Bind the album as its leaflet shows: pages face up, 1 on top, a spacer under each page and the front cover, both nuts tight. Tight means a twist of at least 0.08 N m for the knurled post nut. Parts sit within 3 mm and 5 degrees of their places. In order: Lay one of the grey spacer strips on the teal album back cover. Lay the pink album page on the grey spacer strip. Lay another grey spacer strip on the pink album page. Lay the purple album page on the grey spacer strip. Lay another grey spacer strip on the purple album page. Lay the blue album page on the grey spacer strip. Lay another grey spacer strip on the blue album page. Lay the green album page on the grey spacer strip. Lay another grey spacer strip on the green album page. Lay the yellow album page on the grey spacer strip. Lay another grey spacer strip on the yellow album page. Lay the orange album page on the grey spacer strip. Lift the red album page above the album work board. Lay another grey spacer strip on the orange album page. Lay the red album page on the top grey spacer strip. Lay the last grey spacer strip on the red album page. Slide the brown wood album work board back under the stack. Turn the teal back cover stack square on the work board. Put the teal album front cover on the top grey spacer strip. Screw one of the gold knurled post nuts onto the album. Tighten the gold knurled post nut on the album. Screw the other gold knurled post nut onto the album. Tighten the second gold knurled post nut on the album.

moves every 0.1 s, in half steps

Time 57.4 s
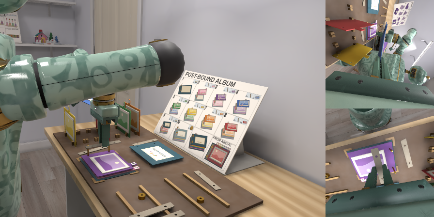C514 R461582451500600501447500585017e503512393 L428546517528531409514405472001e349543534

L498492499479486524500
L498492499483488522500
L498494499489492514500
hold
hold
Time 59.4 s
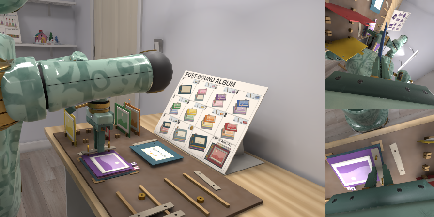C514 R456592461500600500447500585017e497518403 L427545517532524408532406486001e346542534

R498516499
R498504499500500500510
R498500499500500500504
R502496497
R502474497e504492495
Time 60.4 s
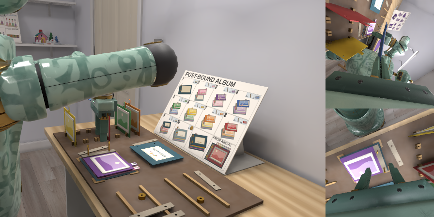C514 R458580459497600501458498591050e500513398 L427545517532524408532406486001e346542534

R518462483499536512539
R516464485500536513500
R516464485500534513500
R518462483499534512500 L502500497
R516462485500534510500 L513502480500502500500
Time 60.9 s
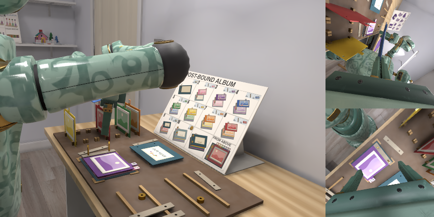C514 R462570455486599504489495599100e505512388 L427545517532524408532406486001e347542534

R516462485502536511500 L526506459500504500500
R519462484500536513500 L540512440500506500500
R519462484499534512500 L551514426500508500500
R518462486499534512500 L556516419500508500500
R518462486502536511500 L557516418498508499500
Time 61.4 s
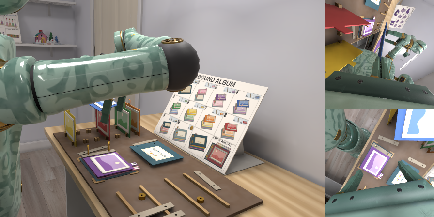C514 R468558451477597510527496596100e508511378 L439548501526525407531406484001e357551534

R518462486502536511500 L557516415498508499500
R518462486500534510500 L558516413501508498500
R516464485499532512500 L559516414501508498500
R514468488500528510500 L558516416500508500500
R509480492501518506500 L556516419500508500500
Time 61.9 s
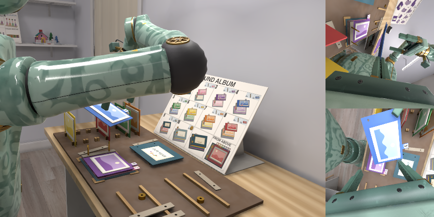C514 R473549447472594519555500583100e510511369 L455553478518524405529406481001e376562530

L551514426498506499500
L539512442498504499500
L527508460500504500500
L514504478
hold
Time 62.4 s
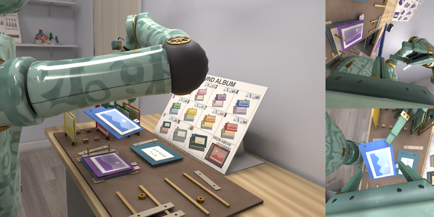C514 R473548447472594520558500582100e510510368 L464556464513524404528406480001e389566525

hold
L500500500
R499502502500500500495 L500500500
R494520505
R488540509
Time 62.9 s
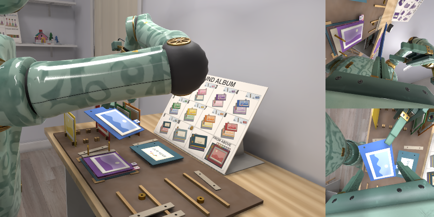C514 R473550448472594520558500582095e510511369 L464556464513524404528406480001e389566525

R484550511499500502500
R486548509
R488538506
R492524504
R496512502
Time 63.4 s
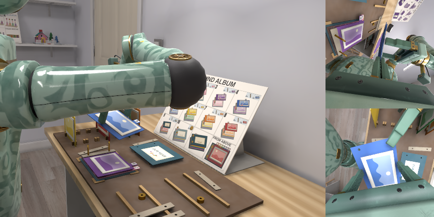C514 R470561450471594519558501582095e511518372 L464556464513524404528406480001e389566525

hold
hold
R498500499500500500460
R498500499500500500460
R498498499500500500460
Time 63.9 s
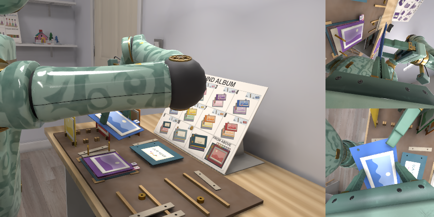C514 R470561450472594519558501582083e511518372 L464556464513524404528406480001e389566525

R498498499500500500490
R498500499500500500490
R498500499500500500490
L500498500500498500521
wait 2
L498500499
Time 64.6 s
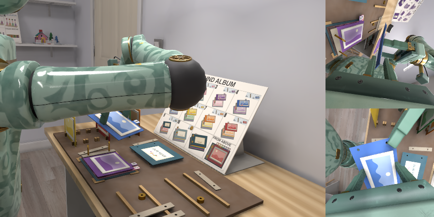C514 R470562450471594519558501582083e511518372 L464556464514524404528406480022e389566525

L498498503
L495494524
R500502500498502499500 L490488547
R498518496493510492500 L475484566501498498500e470482517
R496536489487520488500 L459482577501494498500
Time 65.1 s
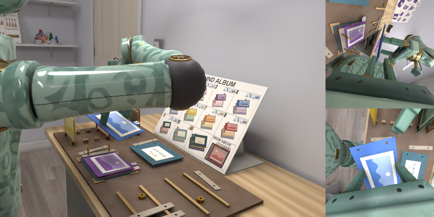C514 R470563450474595518560501580083e510518372 L462554473514524404528406480022e385563528

R492544484483526482500 L446482582500492500500
R492546484482528481500 L437480580500492500500
R492546484483526482500e494504528 L434482578500490500500
R495548484483526482500e492510534 L434484578500490500500
R493546482482526484500e491508536 L433484579500490500500
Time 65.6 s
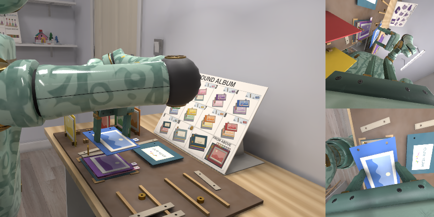C514 R468575446491599508577502564083e509519379 L447549493523524406530406483022e364555533

R494538485485522486500 L434484578500490500500
R496520492492514491500 L435482576500492500500
L440484570500492500500
L454488555500494500500
L467492538500496500500
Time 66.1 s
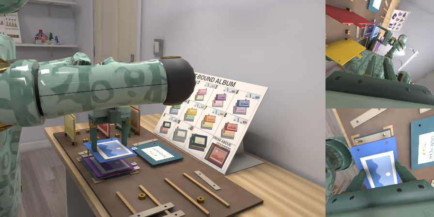C514 R467581444500600500585500553083e508519384 L430545515532524408530406486022e348543534

L482496517
L494498505
hold
hold
R494502508
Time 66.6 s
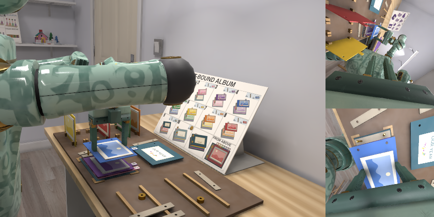C514 R467581444500600500585500553083e508519384 L428545517533524409531406486022e346542534

R488504516
R486506519
R488506516
R494508508
R499510502
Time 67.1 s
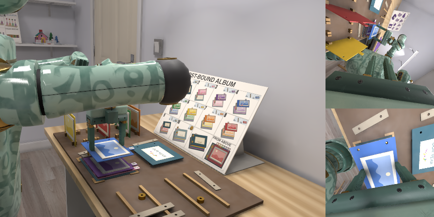C514 R465583448500600500585500553083e506520388 L428545517532524409531406486022e346542534

R500510500
R498508499
R498506499
hold
hold
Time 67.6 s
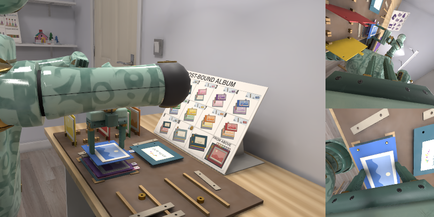C514 R465585448500600500585500553083e506522389 L428545517532524409531406486022e346542534

hold
R498516499 L505504506509506492500
R500532500 L514508515517512480500
R500536500 L517510520521514476500
R500526500 L517510520522516474500
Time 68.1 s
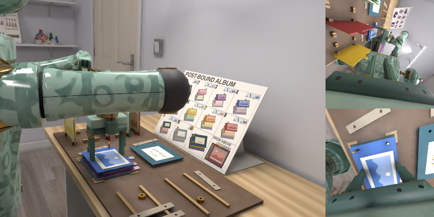C514 R465592448500600500585500553083e506525389 L430547521529531409516405473022e352544535

R498512499 L517508520522516474500
R500504500500500500510 L519510522522516474500
R501500498500500500509 L518512523522516474500
R498496499500498500500 L516512522522516474500
R496476502500492500500 L517510520522516474500
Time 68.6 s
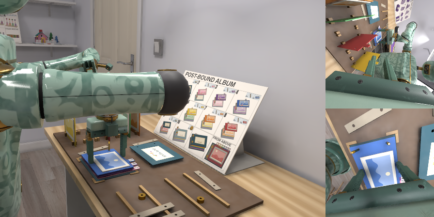C514 R464592448500600499584500554092e506526389 L435550527524542412487412454022e362544537

R494458508500484500500 L519510522522514474500
R492456511500476500500 L518510523522514474500
R488462516500468500460 L518510523522516474500
R487468518500462500460 L519510524522516474500
R487472518500462500478 L520510523522514474500
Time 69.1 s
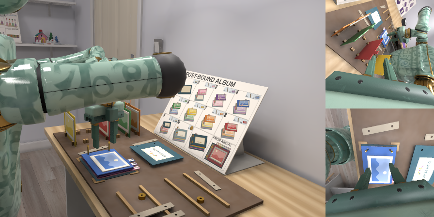C514 R462582452500600500566500575052e504518393 L441553533524553418460429442022e369540538

R488476519500464500500 L519510522522514474500
R487482518500462500500 L519510522522516474500
R487488518500462500500 L519508524521516476500
R487492518501464498500 L520508523522516474500
R487496518501464498500 L520510523522514474500
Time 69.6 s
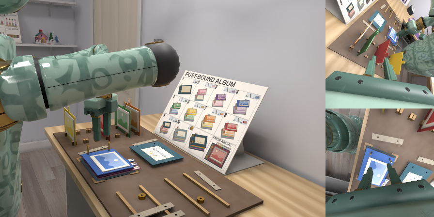C514 R459578457501600500536500593040e500513398 L446555540527562426436454438022e374537538

R487498518500462500500 L520510523522514474500
R488498519500462500500 L520508523522516474500
R488498519500464500500 L519508524522516474500
R487500518500464500500 L519508524522514474500
R487500518500462500500 L520508523521514476500
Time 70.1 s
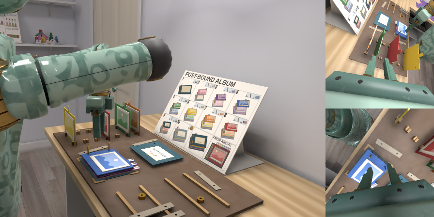C514 R455578462501600499502501600040e497511403 L452558546533569435420484442022e378536538

R487500518502462501500 L522506521520514477500
R487500518502464501500 L518506519518512479500
R487502518500464500500 L509504512511506486500
R487506518500464500500 L502500504504502495500
R487512518500462500500
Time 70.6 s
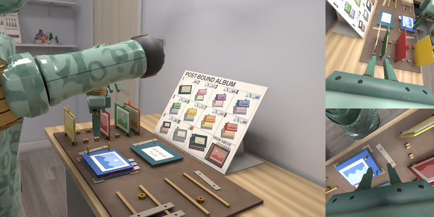C514 R452579467500600500471500596040e493510408 L455559550537571440415500447022e379536538

R488516519500462500500
R487518518501464498500
R487520518501464498500
R488522516500464500500
R491524516502468501500
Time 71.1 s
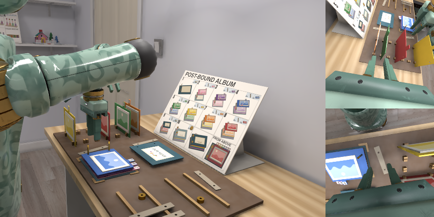C514 R449585471501600500440501580040e489512413 L455559550537571440415500447022e380536538

R493516510502480501500
hold
hold
hold
R500518500500498500484 L498510483
R500536500e498526506 L497520468
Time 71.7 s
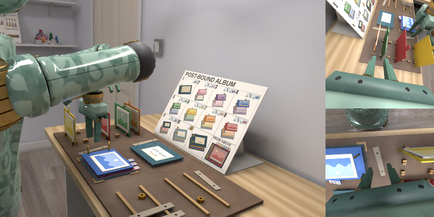C514 R448588473500600500432500574036e488514414 L455560548537571440415500447022e379537538

R499540502498498499500e498532506 L497530458498500499500
R500534500 L499536452
R500530500 L508540453
R500522500 L514534461e496534492
R498512499 L516528469
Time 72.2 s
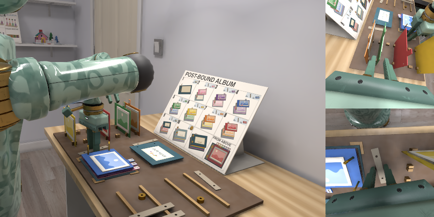C514 R448597473500600499432501573024e487521416 L456569538537571440415500447022e373545537

L511522478
L506512489
hold
hold
R501502498500500500476
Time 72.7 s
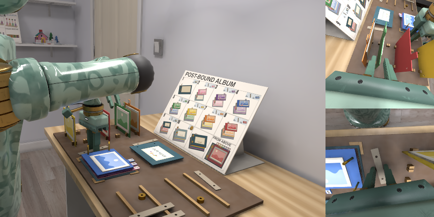C514 R448597473500600500432501573024e487521416 L458573534537570439415500448022e374548536

hold
hold
R498502499
hold
L498498499500500500478
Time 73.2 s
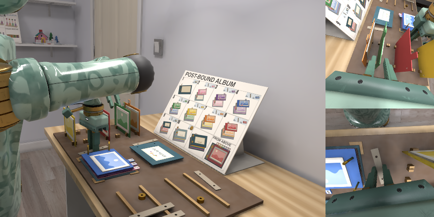C514 R448597473500600500432500573017e487521415 L458573534537570439415500448022e374548536

hold
hold
hold
R500490497
R500470497
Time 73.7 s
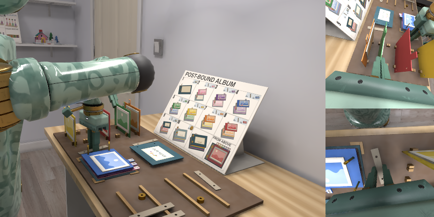C514 R448597473500600499432501573017e487521415 L458573534537570440415500447001e373548536

R503446492 L500484497
R508426483500504500500 L498460499
R518424466500508500500 L497428498499498502500
R527438448500514500500 L494404495495496506500
R536464435500516500500 L489400492489494512500
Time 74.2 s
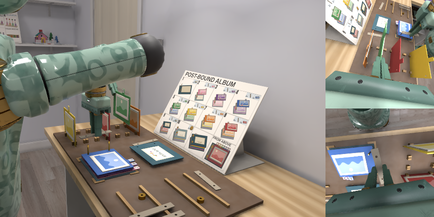C514 R453579465501600501437500578017e493510408 L457557534536570439416496446001e375542537

R543490427500518500500 L482410487483488520500
R538510433497518500500 L476430485479484524500
R528522449497514500500 L474444485478484526500
R517520468498508499500 L472458487477484528500
R506510485500504500500 L475470486477484528500
